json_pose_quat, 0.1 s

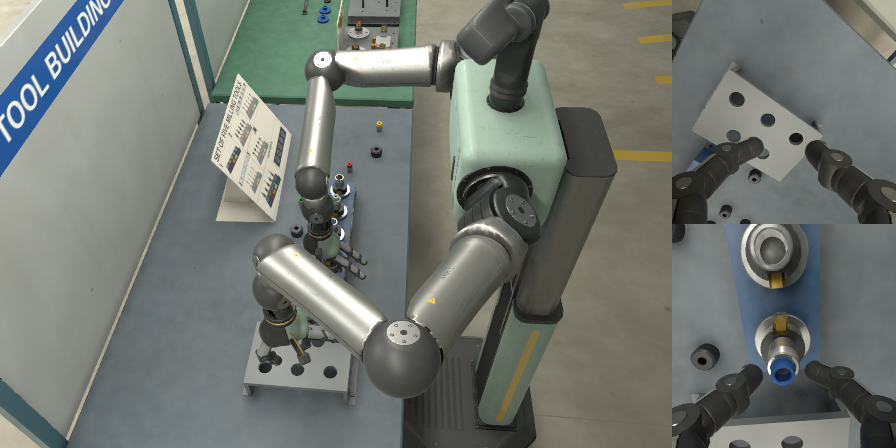R 425 18 151, -1 2 -100, -100 2 1, 32, tips 0 -26 145, 23 100 131, 0 24 147, -23 100 131. L 453 351 315, 1 0 -100, 85 52 1, 32, tips 0 26 145, 23 -103 129, 0 -24 146, -23 -102 129. Base. Camera 259 891 1346, 9 -65 -75, -99 -9 -5
{"right": {"position": [0.425, 0.018, 0.151], "rotation": [0.001, -0.699, 0.715, 0.009], "gripper": 0.032, "thumb": [0.000, -0.026, 0.145], "index": [0.023, 0.100, 0.131], "middle": [0.000, 0.024, 0.147], "ring": [-0.023, 0.100, 0.131]}, "left": {"position": [0.453, 0.351, 0.315], "rotation": [0.004, 0.489, 0.872, 0.001], "gripper": 0.032, "thumb": [0.000, 0.026, 0.145], "index": [0.023, -0.103, 0.129], "middle": [0.000, -0.024, 0.146], "ring": [-0.023, -0.102, 0.129]}, "base": [0.000, 0.000, 0.000]}

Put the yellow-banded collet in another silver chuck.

{"right": {"position": [0.426, 0.015, 0.176], "rotation": [0.002, -0.699, 0.716, 0.009], "thumb": [0.000, -0.025, 0.145], "index": [0.023, 0.102, 0.130], "middle": [0.000, 0.024, 0.146], "ring": [-0.023, 0.102, 0.130]}, "left": {"index": [0.023, -0.103, 0.128]}}
